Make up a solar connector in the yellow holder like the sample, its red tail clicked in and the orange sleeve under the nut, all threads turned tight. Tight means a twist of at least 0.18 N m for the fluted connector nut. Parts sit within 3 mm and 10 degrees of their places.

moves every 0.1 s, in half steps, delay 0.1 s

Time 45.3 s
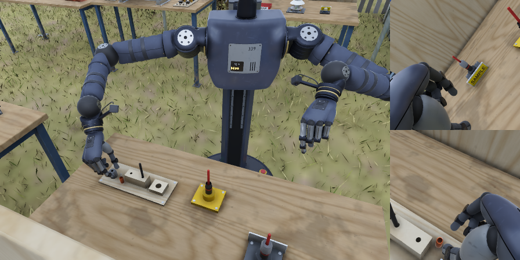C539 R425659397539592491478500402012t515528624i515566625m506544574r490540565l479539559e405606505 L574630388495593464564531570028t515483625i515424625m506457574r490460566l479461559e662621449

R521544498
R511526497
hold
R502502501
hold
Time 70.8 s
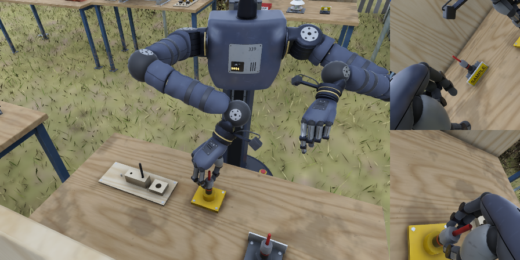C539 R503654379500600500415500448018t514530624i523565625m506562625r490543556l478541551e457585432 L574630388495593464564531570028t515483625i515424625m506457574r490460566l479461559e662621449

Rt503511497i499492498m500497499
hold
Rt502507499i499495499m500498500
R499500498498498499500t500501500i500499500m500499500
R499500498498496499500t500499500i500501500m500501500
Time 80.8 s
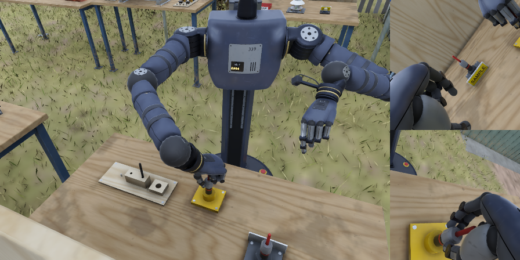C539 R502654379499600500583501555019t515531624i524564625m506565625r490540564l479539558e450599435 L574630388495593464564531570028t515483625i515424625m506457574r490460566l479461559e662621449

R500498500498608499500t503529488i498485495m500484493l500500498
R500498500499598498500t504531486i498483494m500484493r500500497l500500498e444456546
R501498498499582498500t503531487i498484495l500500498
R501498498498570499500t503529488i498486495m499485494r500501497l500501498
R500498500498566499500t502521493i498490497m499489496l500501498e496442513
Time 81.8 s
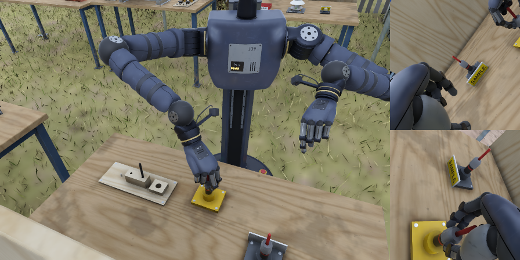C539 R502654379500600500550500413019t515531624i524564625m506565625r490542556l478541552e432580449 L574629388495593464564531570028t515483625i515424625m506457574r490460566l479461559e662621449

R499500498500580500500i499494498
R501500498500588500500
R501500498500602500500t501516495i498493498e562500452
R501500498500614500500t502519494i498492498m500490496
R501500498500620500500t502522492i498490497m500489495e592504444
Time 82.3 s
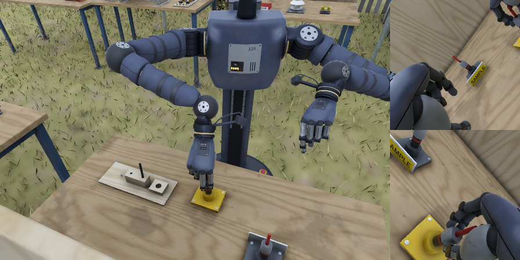C539 R502654379500600500475501403019t514531624i524564625m506565625r490543556l478542551e440582442 L574629389495593464564531570028t515483625i515424625m506457574r490460566l479461559e662621449

R500502500499616502500t503523492m499488495
R500500500499576502500m499488495
R498500499500530500500t503522492
R496500501t503519493i499491497m500490495
Rt503520493m500489495
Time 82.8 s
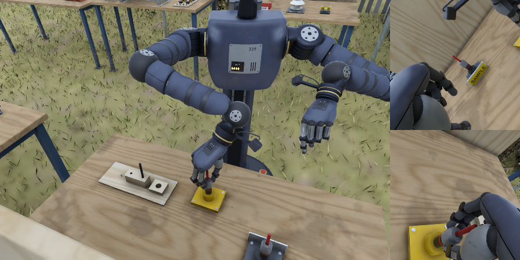C539 R502654379500600499414499449018t514531624i524564625m506565625r490543556l478542551e457585432 L574630388495593464564531570028t515483625i515424625m506457574r490460566l479461559e662621449

Rt503522492i498490497
Rt502518494i498492497m500491496
R500500500502498501500t501507498i499497499m500497499
R498500499502496501500t500499500i501501500m500501500
R498500499500494500500t500498500i501502500m500502500
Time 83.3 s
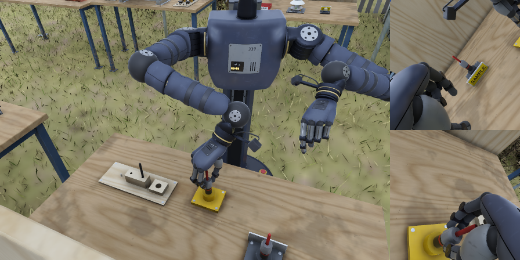C539 R502654379500600500414500449019t515530624i523564625m506565625r490543556l478542551e457585432 L574630388495593464564531570028t515483625i515424625m506457574r490460566l479461559e662621449

R500500500500490500500t500497500i500503500m500503500
R500500500500452500500t500497500i500504500m500504500e468484517
R500500500500408500500t500497500i500503500
R499498502500386500500t500497500r500498502l500499502e412488551
R497498503500382500500r500499504l500499503
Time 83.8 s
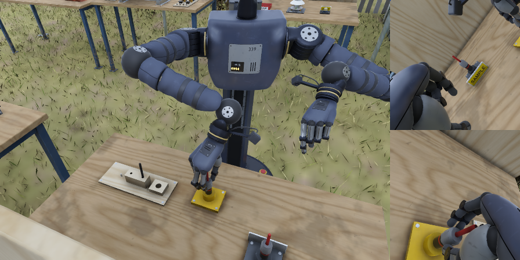C539 R502654378500600500438500421028t514526624i524569625m506570625r490543556l478542551e450583436 L574630388495593464564531570028t515483625i515424625m506457574r490460566l479461559e662621449

R499500502500390500500i500501500r500497505l501497504e426502553
R502500501498402499500t501499500r500499506l501498505e447494545
R502498499499412498500l500500503
R500498500501422498500r500500504l500500503e477498522
R498500499500432500500
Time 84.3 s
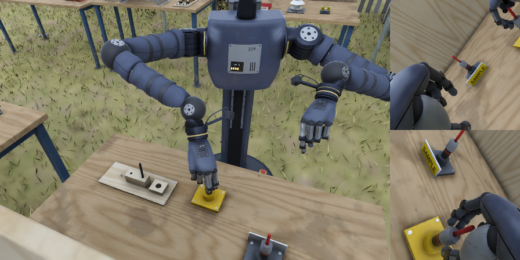C539 R502654379499600500529501404031t515524624i524570625m506570625r490541563l478539556e433582448 L574630388495593464564531570028t515483625i515424625m506457574r490460566l479461559e662621449

R499498498498436499500r500500502
R500498500499436498500r500500502l501500502e491528502
R500500500501436498500
R500500500500436500500
R500502500500436500500e514542481
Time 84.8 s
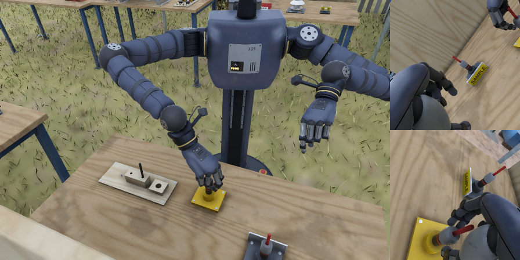C539 R502654379500600500575500434031t515524624i524570625m506570625r490540566l479539559e430587449 L574629388495593464564531570028t515483625i515424625m506457574r490460566l479461559e662621449

R500500500499426502500
R500500500499410502500
R502500501500396500500e568530447
R502502501500386500500
R500500500499382502500
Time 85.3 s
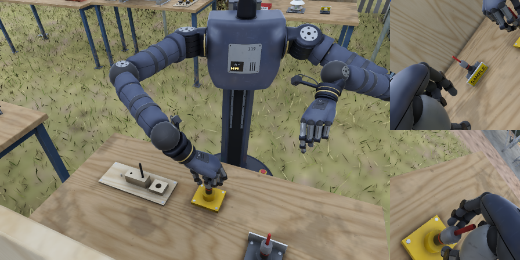C539 R502654379500600500599500510031t515524624i524570625m506570625r490540566l479539560e440598441 L573630388496593464564531570028t515483625i515424625m506457574r490460566l479461559e662621449

R500500500499380502500e629500441
R502498501501398502500
R502498501501444502500
R498500501499482502500
hold
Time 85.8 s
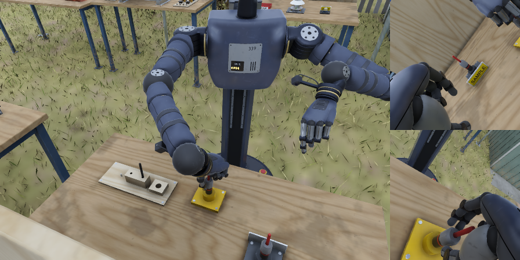C539 R503654379501600500555499583031t515524624i524570625m506570625r490540566l479539560e467599428 L574630388495593464564531570028t515483625i515424625m506457574r490460566l479461559e662621449

hold
hold
R502500499499502502500t500501500i499499500m500498500
R502500501499504502500t500503500i499497500m500495500
R500500500500504500500
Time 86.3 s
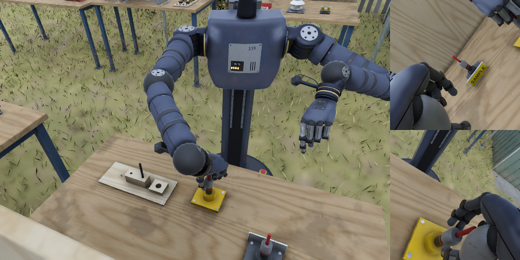C539 R502654379500600500553500585031t515524624i524570625m506570625r490540566l479539560e467599428 L574630388495593464564531570028t515483625i515424625m506457574r490460566l479461559e662621449

R498500499500512500500t500503501i500497501m500495500
R500502500500548500500t500503501i500497501m500496500
R499502502500584500500t500503500i500496500e401498537
R497500503500602500500t500506498i500497499m500497499
R497498503501608498500t502519494i499492497m500491496r500500497l500500498
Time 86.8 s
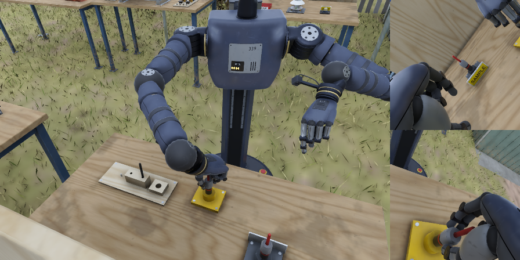C539 R502654378499600500579501562022t515527625i523565626m506564626r490540566l479539560e456599432 L574630388495593464564531570028t515483625i515424625m506457574r490460566l479461559e662621449

R499498502499610498500t504529489i498488496m499485493e400482562
R502498501499606498500t504528489i498487496r500500497l501500497
R502496501499594498500t504528488i498486495m499483492r500500497l501501497e444458546
R502498501498584499500t503525491i498487496m500485494r500500497e467442534
R502498501498576499500t502523491r500500497l500500498
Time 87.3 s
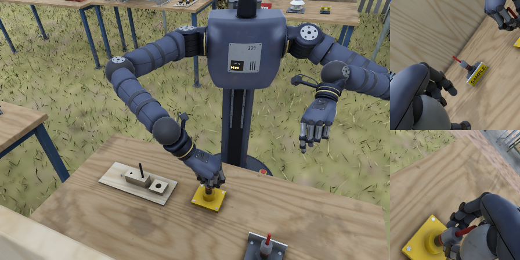C539 R502654379499600500596501471018t515531624i523564625m505564625r490540563l479539556e433593446 L574630389495593464564531570028t515483625i515424625m506457574r490460566l479461559e662621449

R502498501498568499500t501519493i499490497m501488495r500500497l500500498
R502498501501562498500t501515495i499492498m501490496l500500498e511436505
R502498501501558498500t501513496i499494498m500492496r500501497l500501498e515456498
R502500501500560500500l500501498e504488499
R502500501500566500500t502515496m499491496e497524495
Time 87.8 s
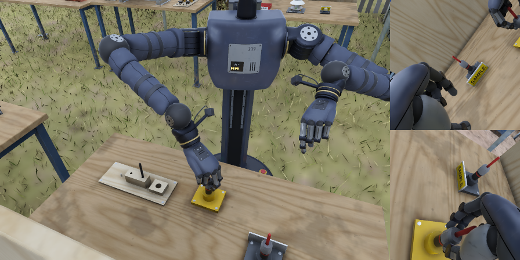C539 R503654379499600500561500421019t515530624i524563625m506564626r490540559l479540553e433578449 L574630388495593464564531570028t515483625i515424625m506457574r490460566l479461559e662621449

R500498500500572500500t502518495i499492498m500489496r499501498l500501499e502544486
R501498498500582500500t503522493i499490497m500487495l500501499
R501500498500596500500t503522492m500486494r500501499
R502498499498582499500t503521493m500487494r500502499
R501498498498542499500t503520493i498491497
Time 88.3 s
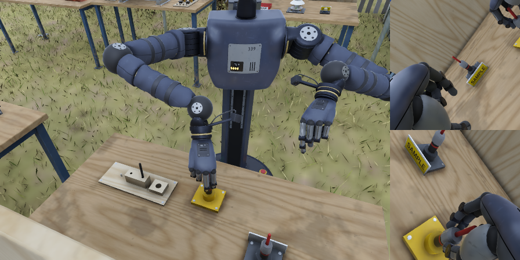C539 R503654379500600500494500400018t515530624i524563625m506564625r490542556l478542551e437584444 L573629388495593464564531570028t515483625i515424625m506457574r490460566l479461559e662621449

R501498498500512500500
Rt503519494i498493498m499488495
Rt503518494m499489495
Rt502515495i499494498m499490496
Rt501509498i500497499m500494498
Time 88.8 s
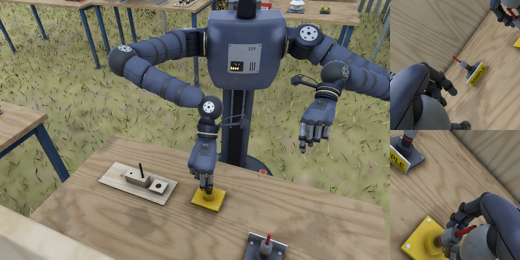C539 R503654379500600499476499403019t515530624i523563625m506563625r490543556l478542551e440584442 L573630388495593464564531570028t515483625i515424625m506457574r490460566l479461559e662621449

R500500500500498500500t501503499i500499499m500498499
R500500500500496500500t500499500i500501500m500501500
R500500500500496500500t500498500i500502500m500502500
R500500500500488500500t500497500i500503500m500503500
R499500502502454501500t500497500i500504500m500504500e473498521
